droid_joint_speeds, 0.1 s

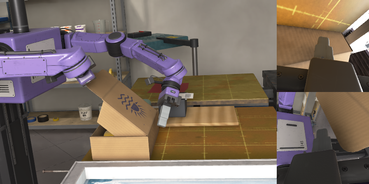R joints 128 74 52 107 17 -94 -2, 405 -194 282, -31 88 -36, 57 -13 -81, 0. L joints 89 1 64 38 -8 -74 68, 617 -66 70, -12 -62 -77, 52 -70 49, 0. Torso joints 714. Base. Camera 948 -1259 527, -31 91 -26, 95 30 -8

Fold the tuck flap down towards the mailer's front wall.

[-0.04, -0.05, 0.03, -0.03, 0.04, -0.04, 0.00, 1.00, -0.01, -0.01, 0.00, -0.02, 0.01, -0.02, 0.00, 1.00, 0.000, 0.000, 0.000, 0.00]
